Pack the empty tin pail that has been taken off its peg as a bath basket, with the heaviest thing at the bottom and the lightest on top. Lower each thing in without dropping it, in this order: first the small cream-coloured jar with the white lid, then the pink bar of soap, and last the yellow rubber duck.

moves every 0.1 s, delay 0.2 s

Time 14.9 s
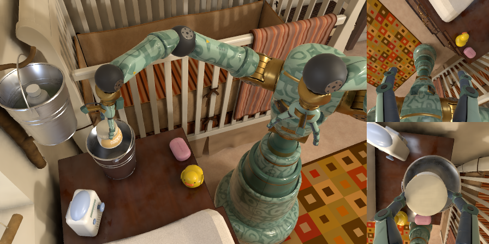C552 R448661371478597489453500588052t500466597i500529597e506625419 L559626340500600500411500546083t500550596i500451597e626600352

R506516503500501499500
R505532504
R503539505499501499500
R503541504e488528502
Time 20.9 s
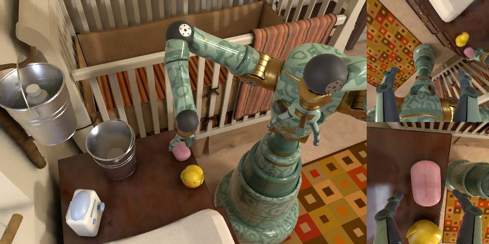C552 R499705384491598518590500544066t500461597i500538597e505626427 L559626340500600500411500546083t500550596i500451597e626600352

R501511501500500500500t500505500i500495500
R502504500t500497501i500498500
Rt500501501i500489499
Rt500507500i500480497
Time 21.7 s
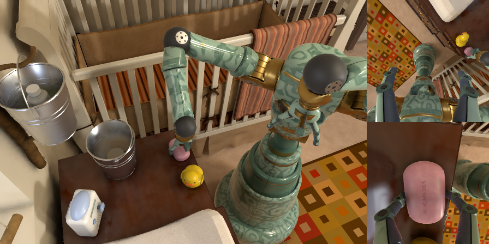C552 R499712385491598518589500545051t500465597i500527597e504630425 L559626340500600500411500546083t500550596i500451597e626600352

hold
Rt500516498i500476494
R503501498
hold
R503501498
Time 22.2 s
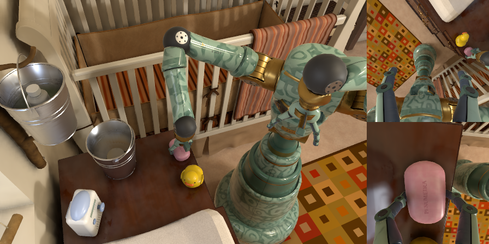C552 R499712385491598518589500545049t500467597i500527597e504630425 L559626340500600500411500546083t500550596i500451597e626600352

hold
hold
R501484499500499500500
R499467499500498500500
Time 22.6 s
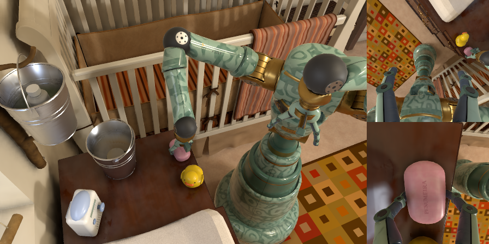C552 R499712385491598518589500545049t500467596i500527597e504630424 L559626340500600500411500546083t500550596i500451597e626600352

R492459497500494501500
R484456494500491501500
R480454493500489500500
R478454493500488500500
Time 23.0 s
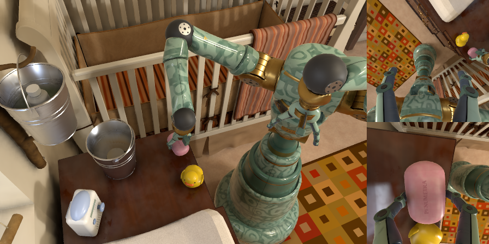C552 R495698384490598517586500551049t500467596i500527597e507624431 L559626340500600500411500546083t500550596i500451597e626600352

R477455493500487501500
R476456492500487501500
R474458491501487500500
R471462491501486500500
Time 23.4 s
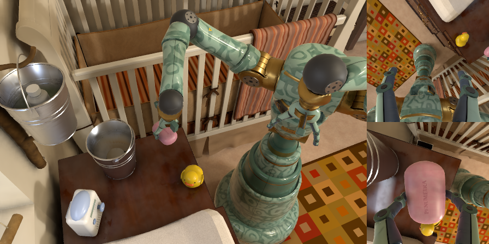C552 R486681382487598515577500564049t500467596i500527597e509621433 L559626340500600500411500546083t500550596i500451597e626600352

R465472489500484501500
R459485488500482501500
R457500488500482500500
R459511489500484500500
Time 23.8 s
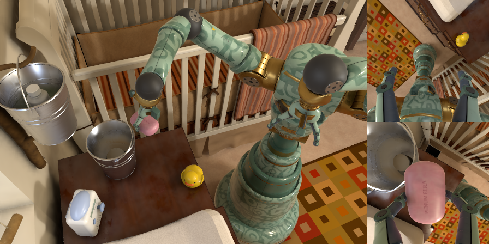C552 R471664378484598513561500579049t500467596i500527597e511618427 L559626340500600500411500546083t500550596i500451597e626600352

R467514491500486500500
R477512494500489501500
R490507497
hold
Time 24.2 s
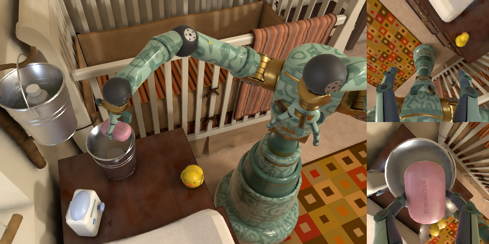C552 R452667373482598509541499591049t500467596i500527597e507624415 L559626340500600500411500546083t500550596i500451597e626600352

hold
hold
hold
hold
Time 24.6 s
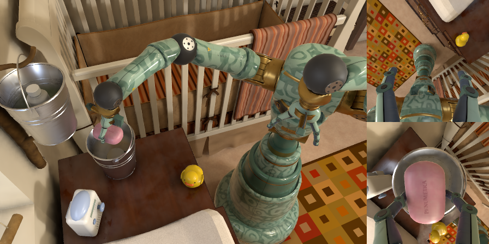C552 R448668372480598508536499593049t500467596i500527597e507626411 L559626340500600500411500546083t500550596i500451597e626600352

hold
R506501503
hold
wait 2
R506518501499500499500
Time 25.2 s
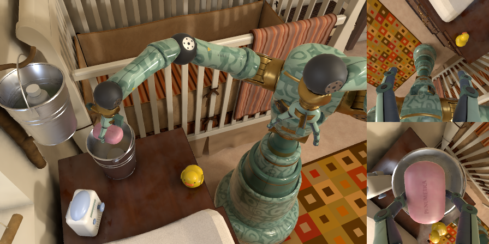C552 R448668372480598508536499593049t500467596i500527597e507626411 L559626340500600500411500546083t500550596i500451597e626600352

R505536502499500498500
R504542503499501498500
R505542502
R506536502
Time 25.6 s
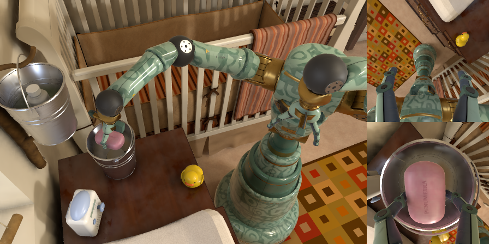C552 R447678372482598507537500593049t500467596i500527597e505629412 L559626340500600500411500546083t500550596i500451597e626600352

R506529502
R506522502
R506517502
R506509502
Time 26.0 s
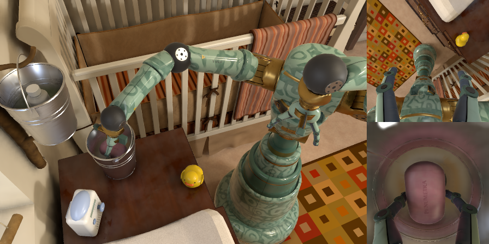C552 R447694372482598507537500593049t500467596i500527597e503635412 L559626340500600500411500546083t500550596i500451597e626600352

hold
R507501501
hold
Rt500512500i500481496
Rt500504500i500493499
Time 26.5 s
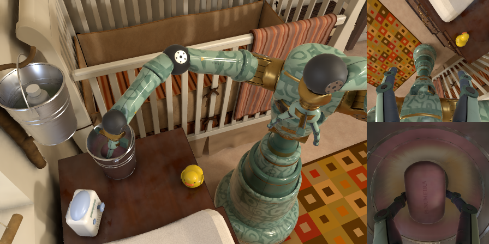C552 R447696372482598507537500593049t500467596i500527597e502636412 L559626340500600500411500546083t500550596i500451597e626600352

Rt500499500i500501500
R506500501t500497500i500503500
R506497501t500495500i500504500
R506485501t500489500i500514500
R506471502t500493500i500512500
R507459502t500498500i500508500e500501498
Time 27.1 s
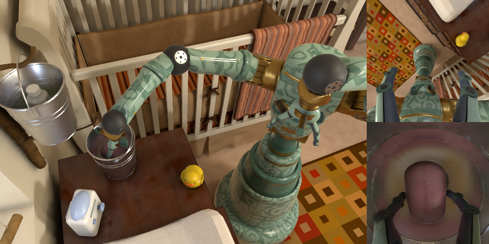C552 R447695372482598507537500593059t500462596i500531597e503635412 L559626340500600500411500546083t500550596i500451597e626600352

R509452501500499501500t500502500e500499497
R511451500501498501500
R515455499501496501500t500501500
R525474496500491502500
